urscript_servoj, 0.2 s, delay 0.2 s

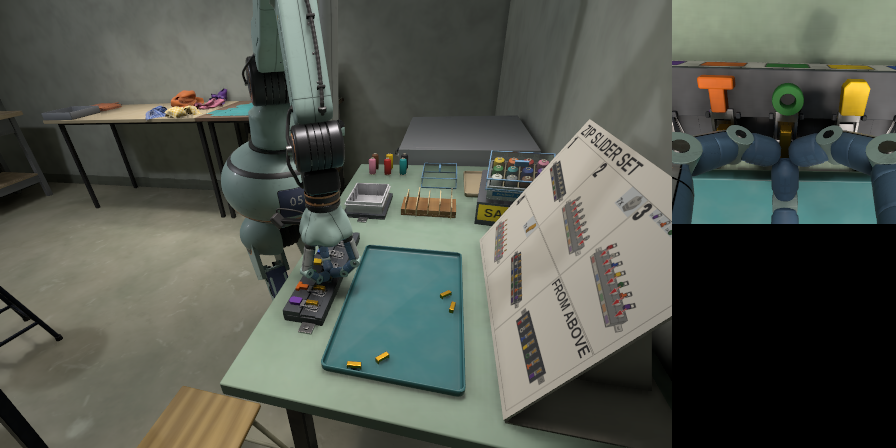R joints 17 36 114 5 23 -123, 408 -135 27, 0 0 -100, -19 98 0, 5, tips 0 -11 133, 10 7 133, -6 4 131. Torso joints 288. Base. Camera 878 -403 433, -75 46 -48, 56 82 -8
servoj([0.3003, 0.6333, 1.9964, 0.0863, 0.3968, -2.1381])
rq_move(247)
set_thumb([0.000, -0.011, 0.133])
set_index([0.010, 0.007, 0.133])
set_middle([-0.006, 0.004, 0.131])
set_torso([0.288])
set_base([0.000, 0.000, 0.0000])

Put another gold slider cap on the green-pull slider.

servoj([0.3011, 0.6229, 1.9995, 0.0874, 0.4039, -2.1394])
rq_move(228)
set_thumb([0.000, -0.016, 0.133])
set_index([0.014, 0.009, 0.133])
set_middle([-0.012, 0.008, 0.132])
set_base([0.000, 0.000, -0.0002])
